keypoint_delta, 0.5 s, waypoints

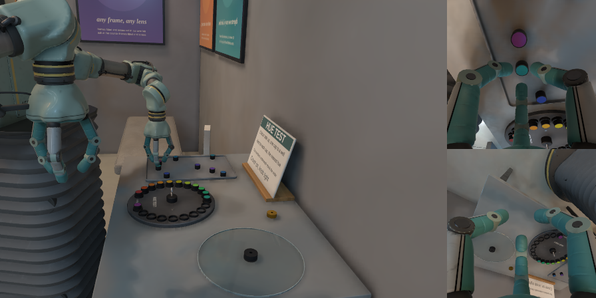R -266 237 544, 0 100 0, -21 0 98, 39, tips 0 -28 147, 24 14 147, -24 14 147. L -218 448 1139, 0 100 0, 84 0 54, 28, tips 0 22 147, 19 -11 146, -19 -11 147. Base. Camera 491, 1 33 94, 100 -5 0

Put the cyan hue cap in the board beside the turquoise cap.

R500500500501500496499500504i500500500m500500500 L501521499492500493506500508t500495500i496502500m504502500 B500500500
